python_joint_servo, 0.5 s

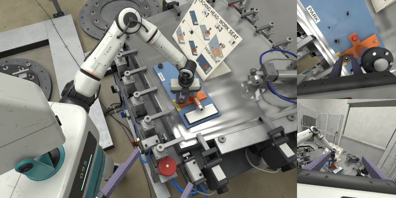R joints 63 32 -19 142 -108 69 24, 359 3 481, 45 89 -7, 89 -44 13, 128. L joints -42 128 8 96 -61 50 110, 435 451 55, 1 1 -100, 99 13 1, 31. Torso joints 401. Base. Camera 357 -86 939, -9 51 -86, 99 13 -3
right.servo_j([1.097, 0.560, -0.330, 2.483, -1.894, 1.201, 0.412])
right.gripper.move(0.128)
left.servo_j([-0.739, 2.236, 0.139, 1.676, -1.057, 0.878, 1.925])
left.gripper.move(0.031)
torso.move(0.401)
base.move(0.000, 0.000, 0.000)

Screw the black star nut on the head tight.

right.servo_j([1.099, 0.561, -0.329, 2.482, -1.892, 1.202, 0.412])
left.servo_j([-0.785, 2.119, 0.289, 1.681, -1.209, 0.989, 0.836])
left.gripper.move(0.000)
